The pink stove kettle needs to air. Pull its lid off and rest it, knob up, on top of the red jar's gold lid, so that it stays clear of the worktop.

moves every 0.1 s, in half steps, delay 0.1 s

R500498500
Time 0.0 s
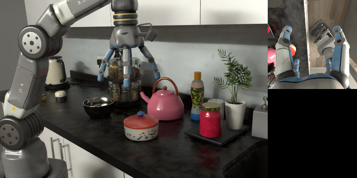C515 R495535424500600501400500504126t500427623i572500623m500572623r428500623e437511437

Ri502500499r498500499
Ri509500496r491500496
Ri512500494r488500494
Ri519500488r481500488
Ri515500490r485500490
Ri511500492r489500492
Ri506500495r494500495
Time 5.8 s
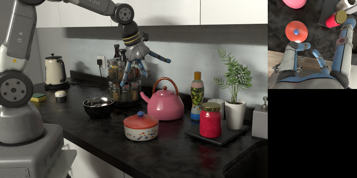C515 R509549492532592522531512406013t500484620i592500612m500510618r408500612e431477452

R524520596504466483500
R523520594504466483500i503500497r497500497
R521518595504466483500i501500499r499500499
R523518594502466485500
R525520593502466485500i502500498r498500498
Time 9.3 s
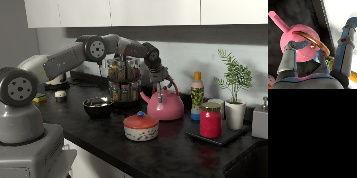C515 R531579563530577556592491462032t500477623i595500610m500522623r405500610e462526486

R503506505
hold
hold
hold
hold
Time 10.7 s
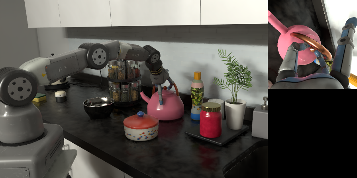C515 R532581564531577557592491462020t500484623i594500610m500517623r406500610e463529487

Rt500502499m500497499
Rt500505496i501500499m500491495r499500499
Rt500510494i499500501m500485491r501500501
Ri496500503r504500503
Rt500508496i494500504m500489494r506500504
Rt500509495i494500504m500487493r506500504
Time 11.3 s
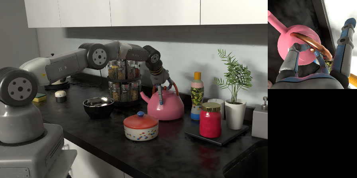C515 R532581564530577557592491462014t500487623i591500613m500514623r409500613e463529487

Rt500510495i494500504m500485492r506500504
Rt500511494i494500504m500484491
Ri494500503r506500504
Ri494500503
R499492498i495500503
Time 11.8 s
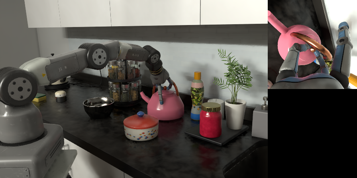C515 R532581564530577556592491462013t500488623i583500618m500514623r412500615e463529487

R499490498i495500503
R498488497
R497488495t500507497i498500501m500490495r506500503
R496484490r506500503
R494480483t500507496r506500503
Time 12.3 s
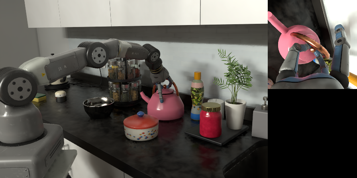C515 R531579563531577557592491462013t500488623i576500622m500514623r416500617e462527487

R490476476t500506497m500492497r506500503
R487472471t500505497i501500499m500494497r503500502
R484470463t500506497i502500499m500493497r501500500
R483472457t500507497m500491496
R481474453t500508496i500500499m500489494r501500500
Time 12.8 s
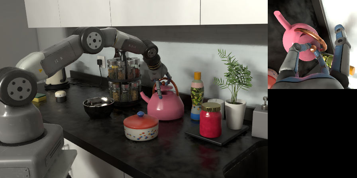C515 R529573557531576557592491462014t500487623i577500621m500514623r422500621e460513483

R480480456t500509495i498500500m500487493r501500501
R485486465t500510495i498500501m500486493
R491490477t500511494m500485492r502500501
R495494489
hold
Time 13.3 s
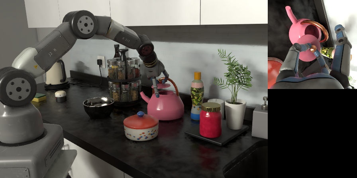C515 R525569548531576557592491462013t500488623i576500621m500514622r423500621e456502477

hold
R505496490498502501500
R514494477500506500500
R528490457500512500500
R538486439500516500500
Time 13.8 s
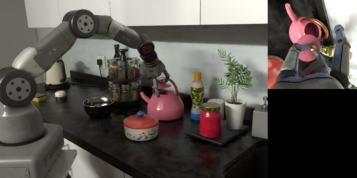C515 R527568544532577555591491459013t500488623i576500622m500513622r425500622e457501474

R549484423500518500500
R556484411500522500500
R558482408500524500500
R558480410500524500500
R558482410500524500500
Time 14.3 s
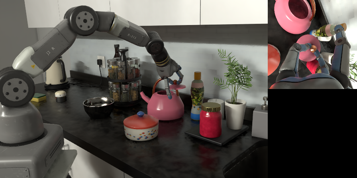C515 R542565523542577548581492442013t500488623i576500622m500513622r425500622e460499466

R558484410500524500500
R559482409500524500500
R557484413499522498500
R548490426499520498500
R541500441500518500500
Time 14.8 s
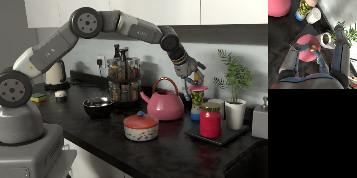C515 R557561501551577539569492428013t500488623i576500622m500513622r425500622e464501459

R536518466500512500500
R528532488
R516530499
R508520502
R503508501
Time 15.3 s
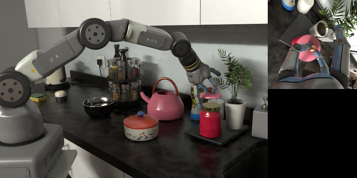C515 R566567493553577535562492422013t500488623i576500622m500513622r425500622e470510457

hold
hold
hold
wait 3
R496498500
hold
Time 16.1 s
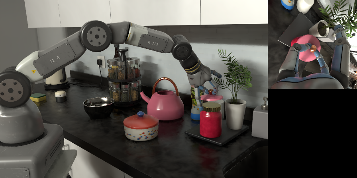C515 R566568493554577535562492422013t500488623i576500622m500513622r425500622e470510457

R498496501
hold
hold
R499506498503500501500
R501514497507500500500
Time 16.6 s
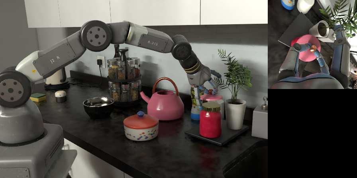C515 R566568494554577535562492422013t500488623i576500622m500513622r425500622e470510458

R501518497508500502500
R501518497509500504500
R501518497
R499516498
R497510499
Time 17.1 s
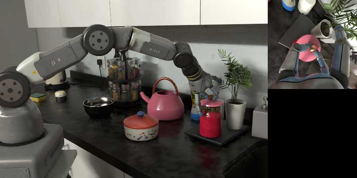C515 R567574493552576540562498422013t500488623i576500622m500513622r425500622e472513456

R497506499
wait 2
Rt500506497m500493497
Rt500501500m500499500
Rt500498500m500502500
Rt500495500m500504500
Rt500488500i506500497m500510500r494500497
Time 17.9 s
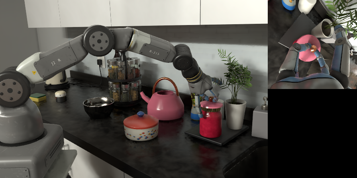C515 R567575494552576540562498422016t500486623i576500622m500515623r425500622e472514456

Rt500487500i512500493m500510500r489500494
Rt500488500m500507500r485500491
Rt500497500i511500493m500503500r487500492
R496494498t500501500i509500493r490500493
R491488494i508500494r494500495
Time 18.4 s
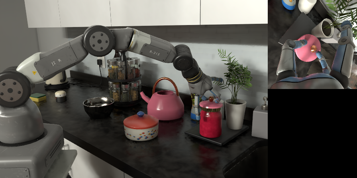C515 R567575494552576540562498422039t500473623i589500614m500525623r409500613e472514456

R485478488i506500495r496500497
R478464483r497500498
R470448478
R463434474
R464430473
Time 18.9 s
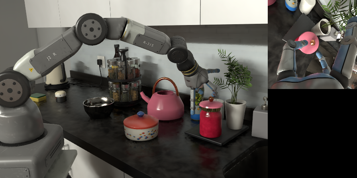C515 R561566490552575540562498422037t500475623i596500609m500525623r404500609e468505454

R468436475
R475452482
R484468489
R491482494
hold
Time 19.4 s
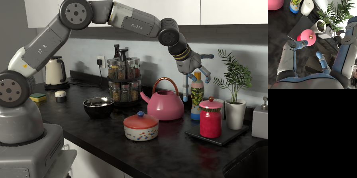C515 R555553485552575540562498422037t500475623i596500608m500525623r404500609e460494451

R499498498
hold
hold
hold
hold
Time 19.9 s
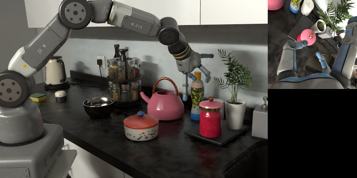C515 R555553485552576540562498422037t500475623i596500608m500525623r404500609e459494451

hold
hold
hold
hold
hold
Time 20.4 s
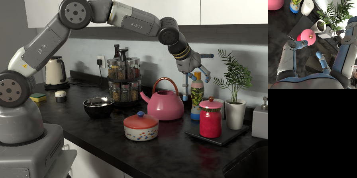C515 R555553485552576540562498422037t500475623i596500608m500525623r404500609e459494451

done
